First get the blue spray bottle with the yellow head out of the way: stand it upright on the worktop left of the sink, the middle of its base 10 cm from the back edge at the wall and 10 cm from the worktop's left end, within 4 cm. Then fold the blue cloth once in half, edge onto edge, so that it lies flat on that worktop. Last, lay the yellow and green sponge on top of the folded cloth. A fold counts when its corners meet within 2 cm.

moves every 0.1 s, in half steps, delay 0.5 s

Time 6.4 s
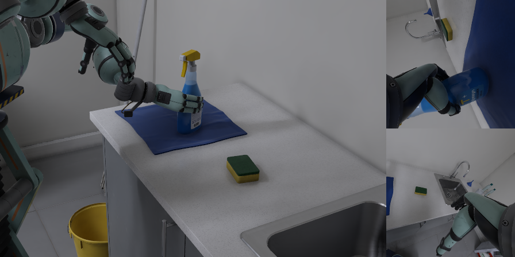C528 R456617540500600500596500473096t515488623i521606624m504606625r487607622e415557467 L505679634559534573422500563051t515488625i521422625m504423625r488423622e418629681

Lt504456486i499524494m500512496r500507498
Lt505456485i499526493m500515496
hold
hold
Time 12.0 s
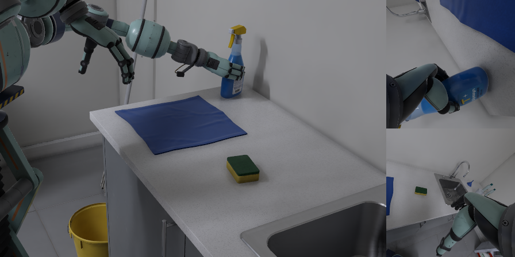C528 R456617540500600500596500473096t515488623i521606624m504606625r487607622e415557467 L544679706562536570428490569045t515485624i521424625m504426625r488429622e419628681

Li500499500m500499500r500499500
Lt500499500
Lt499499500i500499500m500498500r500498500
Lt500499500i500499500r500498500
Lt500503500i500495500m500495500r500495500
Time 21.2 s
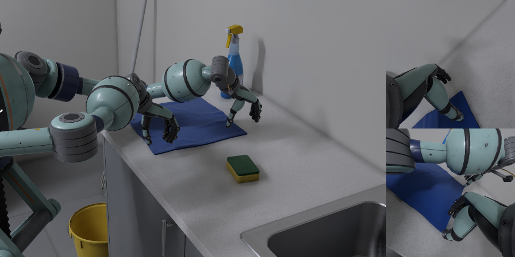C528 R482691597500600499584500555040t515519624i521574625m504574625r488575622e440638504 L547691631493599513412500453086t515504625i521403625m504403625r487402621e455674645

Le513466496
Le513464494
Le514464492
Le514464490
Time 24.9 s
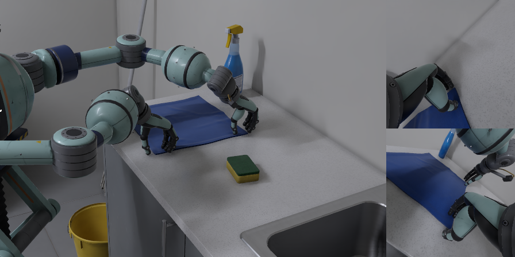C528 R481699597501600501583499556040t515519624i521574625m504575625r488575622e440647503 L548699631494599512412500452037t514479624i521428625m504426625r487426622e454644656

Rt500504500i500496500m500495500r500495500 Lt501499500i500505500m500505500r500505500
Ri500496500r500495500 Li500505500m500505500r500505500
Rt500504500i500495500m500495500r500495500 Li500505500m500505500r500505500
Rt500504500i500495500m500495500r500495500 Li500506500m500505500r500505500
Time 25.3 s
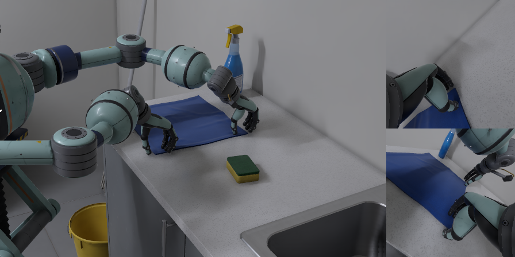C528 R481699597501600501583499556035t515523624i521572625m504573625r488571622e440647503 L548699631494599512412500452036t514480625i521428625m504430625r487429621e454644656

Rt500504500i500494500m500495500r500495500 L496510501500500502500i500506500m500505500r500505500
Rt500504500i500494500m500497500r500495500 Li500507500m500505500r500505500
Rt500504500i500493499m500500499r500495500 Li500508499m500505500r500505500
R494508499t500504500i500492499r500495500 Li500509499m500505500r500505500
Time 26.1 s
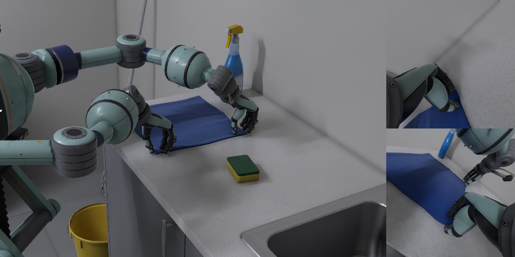C528 R482699597501600501583499556021t515532624i521566626m504569626r488559622e440647503 L548699632494599512412501452028t514482625i521436626m504442625r487441622e454644656

R496506499t500504500i500499500r500495500 Li500510498m500506500r500505500
R496498499t500504500 L494504501t501493499i500507498m500501499r500504500
R496490499t500504500 L494492501t502476495i499513495m501504497
R496476499t500505500m500501500 L496476501t504462488i498518491m501508495
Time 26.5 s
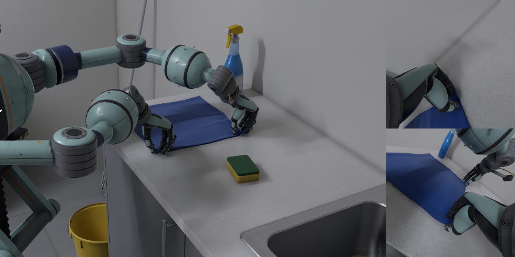C528 R481699597501600501583499555016t515536624i521566626m504570625r488552622e440647503 L548699632494599512412501452022t514481625i521442627m504448626r487448622e454643656

R498462498t500505500 L498462500t505461485i497518491m501511495
R499454492t500504500 L499454492t503471490i498514493m501508497
R500456490i500498500r500505500 L500454488t502480493i499512494m501505498
R501470492t502514493i500489497m500495499r500515500 L499470492t502480494i498511495m501504498
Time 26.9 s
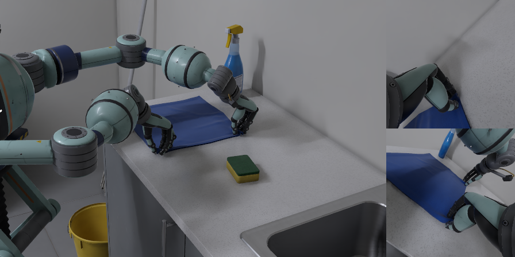C528 R481698597500600500583500556012t515541625i521566626m504571625r488547622e440646503 L548698632493599512412500452006t515475624i521455624m504452624r487453622e454643656

Rt500498500i500498500m500499501r500505500 L498490498
Ri500497501m500497501r500499500 Li502513495
Ri500497501m500496501
Ri500494500m500495500
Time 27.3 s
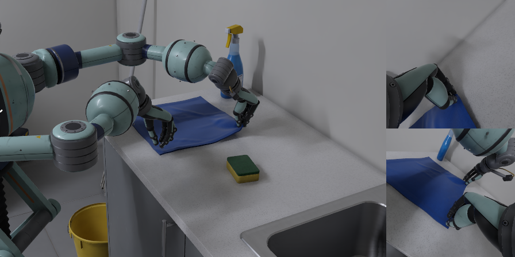C528 R482690596500600500583500555007t515546625i521565626m504572625r488548622e440641502 L548690630493599512412500452000t515468624i520453625m504455624r487453622e454641655

Ri500492499m500494499
Rt500499500i500493500m500494500
Ri500494500m500495500 L496496499
Rm500495500
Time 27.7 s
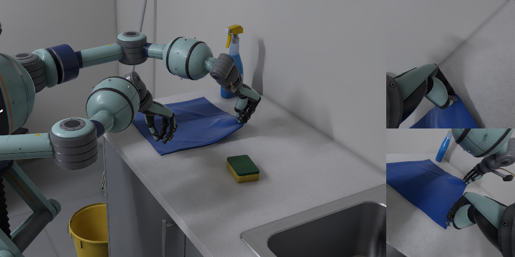C528 R482688595500600500583500556004t515545624i521560626m504568626r487552622e440641501 L549689630493599512412500452000t515469624i517453624m505454625r487453622e454640655

Rm500495500
Rm500495500
Rm500495500
Rm500494499
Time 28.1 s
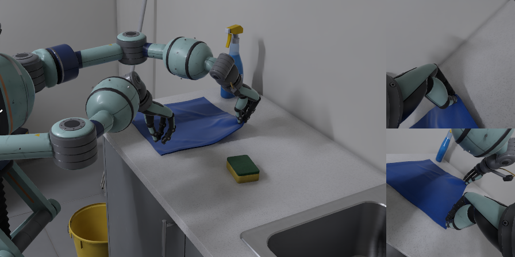C528 R482688595500600500583500556000t515542625i521553626m504561626r487551622e440641501 L548689630493599512412500452000t515469624i517453624m505454625r487453622e454640655

R500504502500500498500t500497500i500504500m500501500r500505500
R505512505503500494500t500494499i500507500m500506500r500508500
R511522506505500493500t500491499i500509499m500510500r500511500
R513530506505500493500t500489499i500511499m500511500r500511500
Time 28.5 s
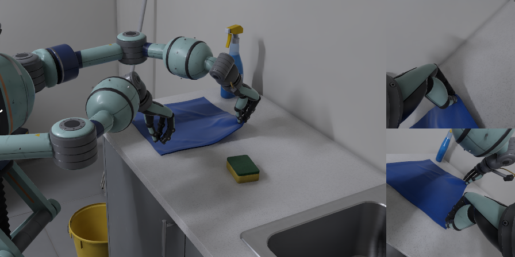C528 R482688595500600500583500556000t515541625i521552626m504555626r487551622e440641501 L548689630493599512412500452000t515469624i517453624m505454625r487453622e455640655

R513530506505500493500t500488500i500511500m500511500r500510500
R507528505503500492500t500488500i500512500m500511500r500511500
R504524503t500490500i500510500m500509500r500509500
R500518502i500506500
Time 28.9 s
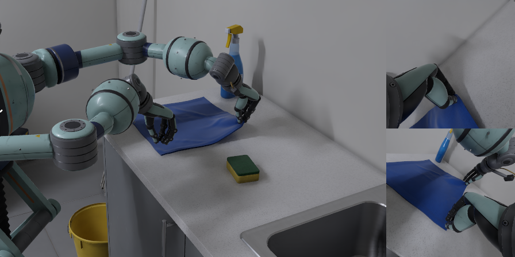C528 R484691596503600502583497556006t515536624i521558626m504558625r487559622e440643501 L548689630493599512412500452000t515469624i517453624m505454625r487453622e455640655

R498514502r500503500
R498512502
R496510499
R496510499 L498500502
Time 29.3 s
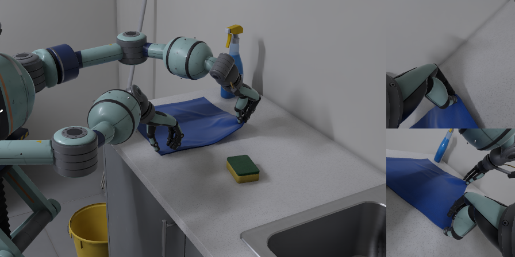C528 R486697597507600505583491556034t515522624i521572625m504572625r487572622e440647502 L548689630493599512412500452000t515469624i517453624m505454625r487453622e455640655

Rt501499501
hold
Rt502498501
R500510502497502504500t502498501
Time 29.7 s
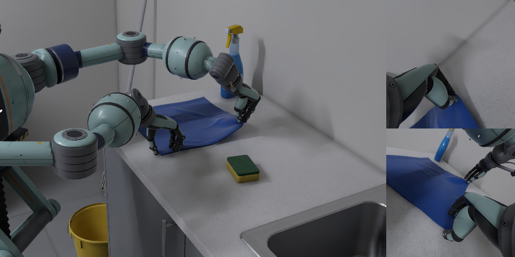C528 R487699597507600505583491555039t514520624i521574625m504574625r487575622e440647502 L548688630493599512412500452000t515469624i517453624m505454625r487453622e455640655

R502510502492502513500
R502508502489500514500
L498500502
R496508499497500504500t499500500
R494508499m500502501
hold
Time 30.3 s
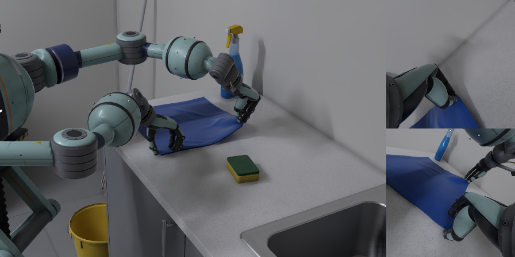C528 R487699597504600503583495555039t515520624i521574625m504574625r487575622e440647504 L548688630493599512412500452000t515469624i517453624m505454625r487453622e455640655

Ri500501500m500502501
Rt500505500i500497501m500498501r500496500 L496500501
Rt500506500i500496501m500496501r500495500 L490500498
Rt500506499i500495500r500495500 L487500496
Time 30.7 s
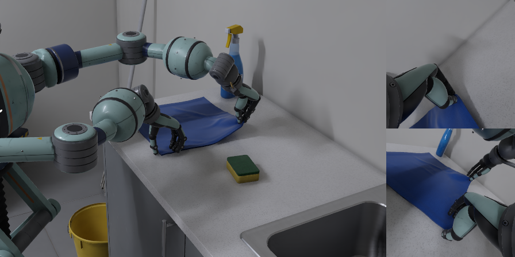C528 R487699598499600500583501555040t515518625i521574625m504573625r487575622e440646506 L548689630493599512412500452000t515469624i517453624m505454625r487453622e455640655

Rt500506500i500493500m500495500r500494500 L487498496
Rt500505500i500493500m500495500r500494500 L487498496
Ri500494500m500495500r500494500 L487498496
Rt500505500i500492499m500495500r500494500 L489500496
Rt500505500i500492499m500495500r500494500 L490500498
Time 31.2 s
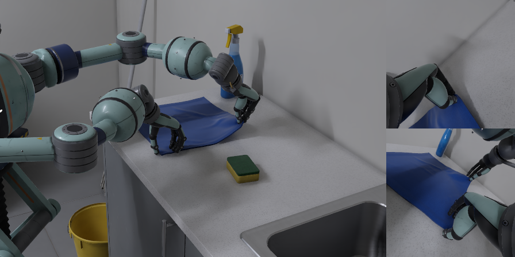C528 R487699598500600500583500555034t515523625i521572626m504571625r487571622e440646506 L547689629493599512412500452000t515469624i517453624m505454625r487453622e454640655

Rt500505500m500495501r500494500
Rt500505500i500495500m500496500r500494500 L496498499
R494504499t500505500i500495500m500495500r500494500
R494496499t500505500i500495500m500495500r500494500
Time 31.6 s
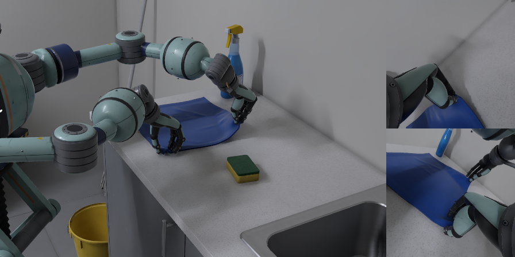C528 R487699598500600500583500555022t515528625i521566626m504565625r487564622e440646506 L545689628493599512412500452000t515469624i517453624m505454625r487453622e453640656

R494486499t500505499i500499499m500495500r500494500
R496470501t500506500m500495500r500494500
R496458501i500502500m500495500r500495499
R496454501t499506499m500494499
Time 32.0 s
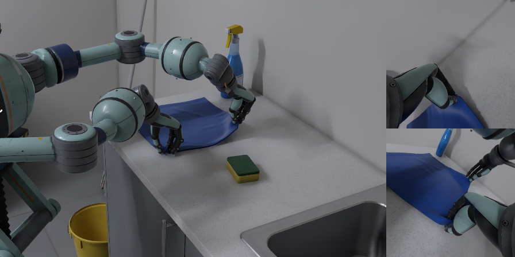C528 R487699598499600500583501555011t515534625i521560626m504560625r487556622e440646506 L544689628493599512412500452000t515469624i517453624m505454625r487453622e453640657

R496464499t499508499m500493499
R496480501m500492499
Rt501519493i499490497m501493496r500502500
Rt504536482i499480492m502487492r500501500
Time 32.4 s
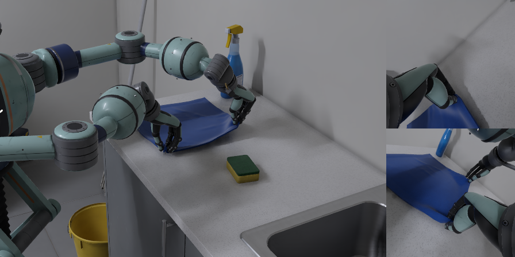C528 R487695598499600499583502555004t516538625i521559625m504555626r487549622e440643506 L545689628493599512412500452000t515469624i517453624m505454625r487453622e453640657

Rt506546472i499474488m502483490
Rt506545473
hold
hold
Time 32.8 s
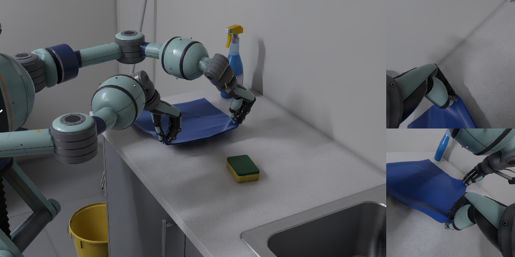C528 R487689598498600499583502555002t515539626i521560626m503553628r487547621e440640506 L544689628493599512412500452000t515469624i517453624m505454625r487453622e453640657

hold
hold
hold
hold
hold
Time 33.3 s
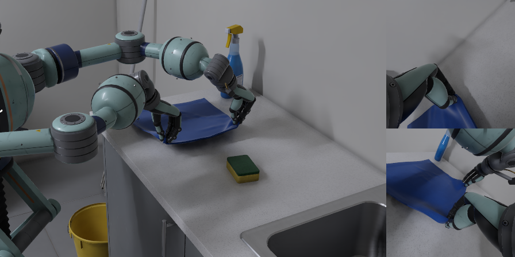C528 R487689598498600499583502555000t515541625i520557625m505554627r487548621e440640506 L544689628493599512412500452000t515469624i517453624m505454625r487453622e453640657

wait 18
R502492488 L502492490498500498500
R509484475498500498500 L508482479494500497500
R518472459499500496500e504500466 L519470463491500494500
R526464446497500495500e503498460 L528462448489500494500
R532456437497500495500e502480454 L532456437487500494500e540484434
R533452433497500493500e499462451 L533454433485500491500
R531450430497500493500 L534448435486500489500
R529454430497500493500 L534452437485500491500
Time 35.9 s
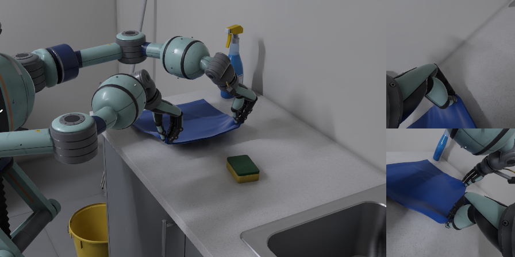C528 R489686593500600498583501555000t515541625i520557625m505554627r487548621e440639502 L547686624495600508412500452000t515469624i517453624m505454625r487453622e455640654

R528456434497500493500 L531454441485500491500
R527460442497500495500 L526462446487500492500
R520468455496500497500 L518470459491500494500
R513478472496500497500 L511478474492500497500
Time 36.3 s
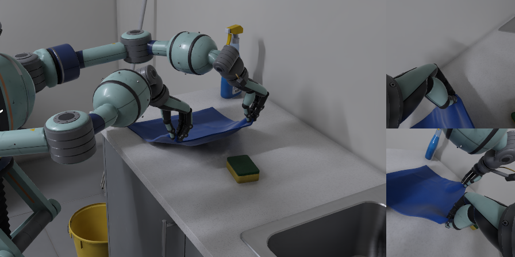C528 R497677579504600496583498555000t515541625i520557625m505554627r487548621e440631492 L555676609501600498412500452000t515469624i517453624m505455625r487453622e460636645

R504488487 L502488488
L498496498498500498500
hold
hold
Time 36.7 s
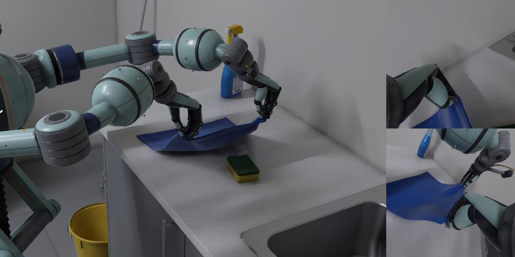C528 R503669567508600494583496555000t515541625i520557625m505554628r487548621e439627483 L562668598505599490412500452000t515469624i517453624m505455625r487453622e465634636

hold
L494498501
hold
R493500503
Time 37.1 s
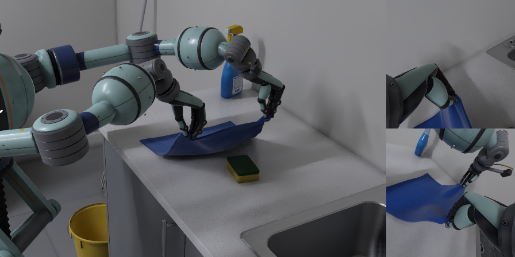C528 R504667565509599494583496555000t515541625i520557625m505554628r487548621e438627482 L563667596507599488412500452000t515469624i517453624m505455625r487453622e465633635

hold
hold
hold
hold
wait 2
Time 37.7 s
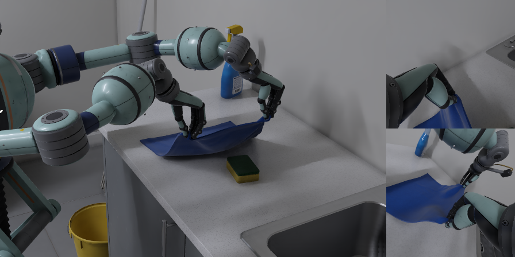C528 R504667565509599494583496555000t515541625i520557625m505554628r487548621e438627482 L563667596507599488412500452000t515469624i517453624m505455625r487453622e465633635

hold
hold
hold
hold
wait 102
